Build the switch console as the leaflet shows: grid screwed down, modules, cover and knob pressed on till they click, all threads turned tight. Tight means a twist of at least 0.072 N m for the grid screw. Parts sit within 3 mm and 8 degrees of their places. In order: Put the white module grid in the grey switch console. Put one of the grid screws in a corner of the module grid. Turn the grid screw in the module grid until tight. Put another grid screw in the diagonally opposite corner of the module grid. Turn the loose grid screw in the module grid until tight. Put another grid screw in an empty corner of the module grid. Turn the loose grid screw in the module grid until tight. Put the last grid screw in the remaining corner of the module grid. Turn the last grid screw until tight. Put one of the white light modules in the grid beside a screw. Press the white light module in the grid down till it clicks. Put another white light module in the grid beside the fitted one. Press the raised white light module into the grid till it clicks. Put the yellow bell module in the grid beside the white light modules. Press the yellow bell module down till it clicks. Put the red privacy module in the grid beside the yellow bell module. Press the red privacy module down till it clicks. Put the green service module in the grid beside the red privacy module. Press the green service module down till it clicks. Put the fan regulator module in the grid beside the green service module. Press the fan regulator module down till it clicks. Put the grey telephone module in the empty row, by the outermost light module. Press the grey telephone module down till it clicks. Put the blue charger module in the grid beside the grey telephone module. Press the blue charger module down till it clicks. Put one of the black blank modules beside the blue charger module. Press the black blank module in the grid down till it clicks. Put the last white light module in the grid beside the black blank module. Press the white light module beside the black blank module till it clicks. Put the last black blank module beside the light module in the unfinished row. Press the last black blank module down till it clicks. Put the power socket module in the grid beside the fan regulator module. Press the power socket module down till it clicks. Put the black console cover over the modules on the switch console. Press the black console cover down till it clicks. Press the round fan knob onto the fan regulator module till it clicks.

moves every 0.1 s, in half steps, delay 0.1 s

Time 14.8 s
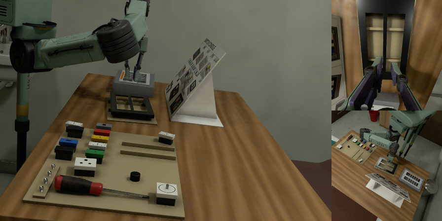C517 R479585601501600501402501481017e465544513

R485500365498490501500e376498399
R484500368499490503500e365500409
R483502366499488503500e357502422
R482500367498490501500e349498438
R480500369498490501500e347492455
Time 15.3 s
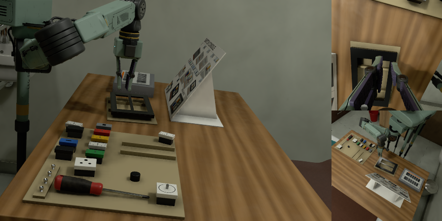C517 R475585570500600501404501473017e429545491

R480500367498490501500e349492472
R478500368498490501500e356496486
R475500371498490501500e374504497
R475502371498490501500e382498507
R473500367498490501500e391494514
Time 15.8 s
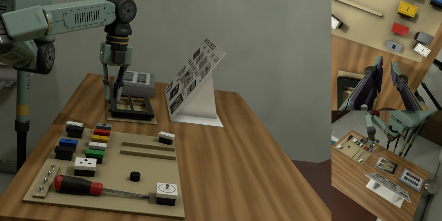C517 R469585535501600501407501464017e392545487

R470500371498490501500e410494520
R468500371498490501500e421498521
R468502369498490501500e430492524
R466500372498490501500e449500518
R465500373498490501500e457496517
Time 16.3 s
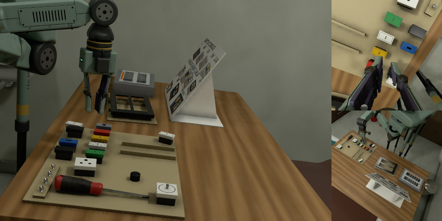C517 R461585502500600501410501456017e372544492

R464506371498490501500e465494516
R464514377498492501500e475504508
R465528387498492501500
R471542409498494501500
R481554439
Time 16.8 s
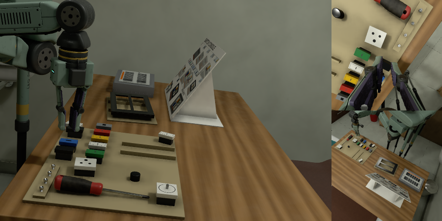C517 R451589471500600501414501449017e366548493

R490556463496498499500
R497546484
R501530496
R500514500500500500500
hold
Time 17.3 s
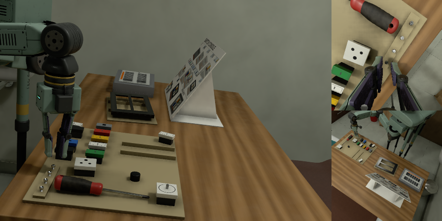C517 R449600464500600500415500448017e364553493

R500500500
hold
R502502499
R502510499
R502520499
R502526499
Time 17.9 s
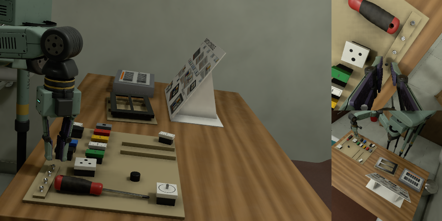C517 R449602464500600500415500448017e364554493

R500524500
R500520500
R500514500
R500510500
hold
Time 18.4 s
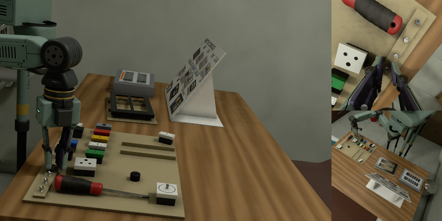C517 R449607464500600500415500448017e364557492

R500502500
R500500500500500500484
hold
hold
hold
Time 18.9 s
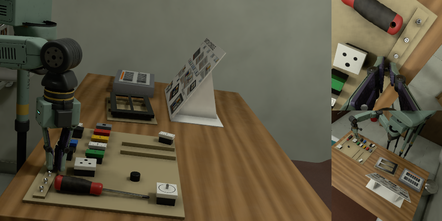C517 R449607464500600500415500448009e364557492

hold
hold
hold
hold
hold
